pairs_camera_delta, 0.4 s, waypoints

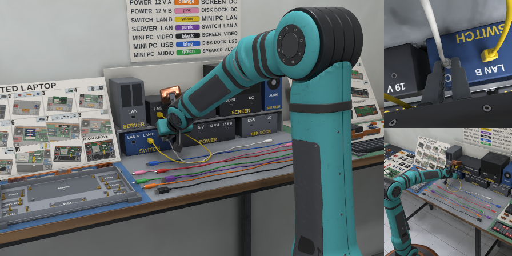R -87 31 1367, -30 37 88, -92 13 -37, 10. Camera 415, -4 -97 -24

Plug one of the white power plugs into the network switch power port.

position x=-2 y=-1 z=+5 rotation rx=+0.2 ry=-0.1 rz=-0.2 grip=-10
